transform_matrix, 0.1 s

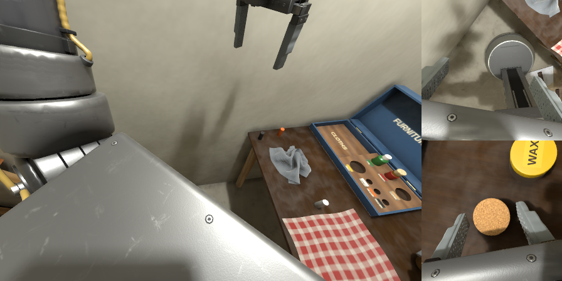R 433 -550 37, 47 -19 -86, -39 -92 0, 65. L 440 149 452, 0 0 -100, -34 -94 0, 110. Head 35 55. Camera 109 41 590, 47 33 -82, 57 -82 0
right matrix: 0.793 -0.392 0.466 0.433 -0.341 -0.920 -0.194 -0.550 0.505 -0.005 -0.863 0.037; gripper: 0.065
left matrix: 0.941 -0.340 0.001 0.440 -0.340 -0.941 0.001 0.149 0.000 -0.001 -1.000 0.452; gripper: 0.110
head: 0.610 0.960

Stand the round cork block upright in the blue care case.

right matrix: 0.794 -0.392 0.465 0.433 -0.341 -0.920 -0.193 -0.550 0.504 -0.005 -0.864 0.036
left matrix: 0.941 -0.338 0.000 0.440 -0.338 -0.941 0.001 0.149 0.000 -0.001 -1.000 0.452
